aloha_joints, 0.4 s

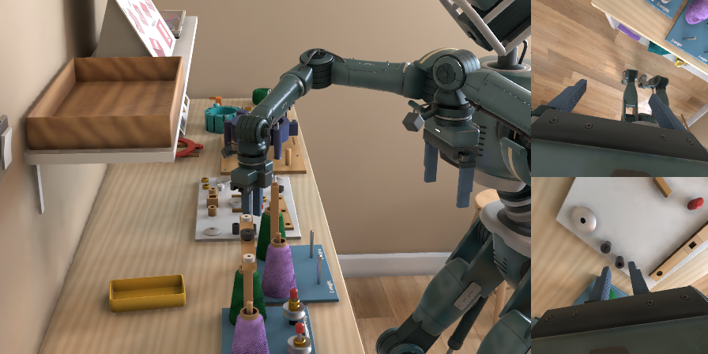R joints 95 39 -109 85 -85 74 -86, 524 -219 62, 1 0 -100, -75 -66 -1, 31. L joints 127 71 -93 125 -61 109 -122, 307 286 301, 0 0 -100, 0 -100 0, 110. Torso joints 339. Base. Camera 962 1451 830, -25 -90 -36, -96 27 0
[2.211, 1.246, -1.617, 2.186, -1.063, 1.898, -2.121, 1.00, 1.656, 0.678, -1.903, 1.484, -1.480, 1.295, -1.509, 0.28, 0.339, 0.000, 0.000, 0.000]

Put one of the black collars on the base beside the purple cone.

[2.211, 1.246, -1.617, 2.186, -1.063, 1.898, -2.121, 1.00, 1.589, 0.660, -1.918, 1.453, -1.517, 1.235, -1.510, 0.28, 0.339, 0.000, 0.000, 0.000]
